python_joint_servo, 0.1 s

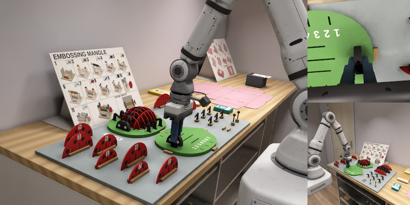R joints 1 25 132 1 23 -3, 443 -3 56, 0 1 -100, -2 100 1, 13. Torso joints 540. Base. Camera -6 884 459, 50 -82 -28, -83 -54 10
arm.servo_j([0.012, 0.439, 2.304, 0.017, 0.399, -0.047])
arm.gripper.move(0.013)
torso.move(0.540)
base.move(0.000, 0.000, 0.000)

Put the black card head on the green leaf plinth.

arm.servo_j([0.011, 0.452, 2.305, 0.018, 0.385, -0.047])
arm.gripper.move(0.000)
